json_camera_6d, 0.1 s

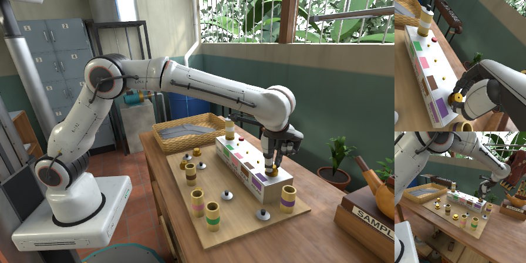R 261 116 738, 6 91 42, 56 -37 74, 22, tips 21 43 177, 35 84 178, 9 87 178, -14 61 80, -31 60 72. Base. Camera 568, -7 -91 -42
{"arm": {"position": [0.261, 0.116, 0.738], "rotation": [-0.823, -0.192, 0.534, 0.565, -0.374, 0.736], "gripper": 0.022, "thumb": [0.021, 0.043, 0.177], "index": [0.035, 0.084, 0.178], "middle": [0.009, 0.087, 0.178], "ring": [-0.014, 0.061, 0.080], "little": [-0.031, 0.060, 0.072]}, "base": [0.000, 0.000, 0.000]}

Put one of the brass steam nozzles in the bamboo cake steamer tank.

{"arm": {"position": [0.262, 0.116, 0.737], "rotation": [-0.608, -0.288, 0.740, 0.790, -0.310, 0.529], "gripper": 0.007, "thumb": [0.024, 0.058, 0.173], "index": [0.032, 0.077, 0.175], "middle": [0.008, 0.080, 0.175], "ring": [-0.014, 0.061, 0.079], "little": [-0.031, 0.060, 0.072]}, "base": [0.000, 0.000, 0.000]}
